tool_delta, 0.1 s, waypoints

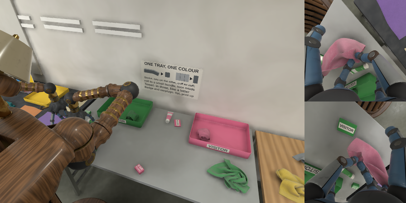R -532 951 942, 1 100 0, -86 1 50, 2, tips 0 0 176, 115 0 177, -2 21 175, -115 0 177. L -705 949 1051, 8 100 -3, -93 9 35, 6, tips 0 11 178, 115 0 177, -1 -14 179, -128 0 172. Base. Camera 1908, 0 60 80, 100 1 0

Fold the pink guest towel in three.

R487498463500500500498t500512492i500500500m502484491r500500500 L501497461501501500495t500487492i500500500m501523486r499500500 B500499500
